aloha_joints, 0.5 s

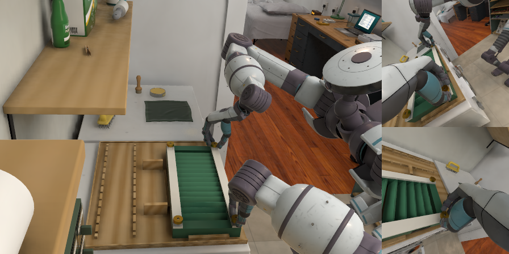R joints 147 48 -99 140 73 -109 127, 569 -165 79, 3 -3 -100, 77 -64 4, 20, tips 21 38 153, 33 79 154, 8 78 153. L joints 127 73 -81 118 124 -72 -51, 578 249 79, 0 -4 -100, 6 100 -4, 21, tips 22 -37 153, 34 -76 154, 10 -80 155. Torso joints 265. Base. Camera 873 1059 825, -14 -87 -48, -99 12 7
[2.220, 1.276, -1.408, 2.065, 2.168, -1.254, -0.883, 0.17, 0.022, -0.037, 0.153, 0.034, -0.076, 0.154, 0.010, -0.080, 0.155, 2.565, 0.834, -1.726, 2.450, 1.267, -1.903, 2.221, 0.17, 0.021, 0.038, 0.153, 0.033, 0.079, 0.154, 0.008, 0.078, 0.153, 0.265, 0.000, 0.000, 0.000]

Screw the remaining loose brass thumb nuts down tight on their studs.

[2.267, 1.380, -1.439, 2.243, 1.816, -1.037, -0.202, 0.24, 0.022, -0.033, 0.153, 0.034, -0.080, 0.154, 0.010, -0.083, 0.155, 2.562, 0.834, -1.728, 2.448, 1.263, -1.901, 2.219, 0.04, 0.024, 0.047, 0.151, 0.033, 0.075, 0.154, 0.008, 0.075, 0.152, 0.266, 0.000, 0.000, 0.000]
